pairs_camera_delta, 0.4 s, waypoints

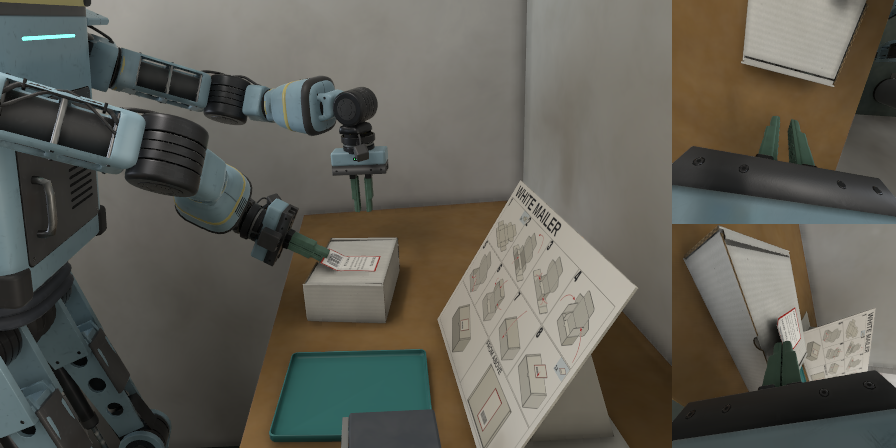R -27 56 1066, 91 42 -5, 36 -84 -40, 0. L 58 -39 1218, 9 94 34, -98 2 22, 13. Base. Camera 497, -9 -94 -33

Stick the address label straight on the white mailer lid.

R: position x=+0 y=-1 z=+0 rotation rx=+0.0 ry=-0.1 rz=+0.1 grip=+15 | L: rotation rx=+0.0 ry=+0.0 rz=-0.1 | base forward=+0 left=+0 turn_left=+0.0
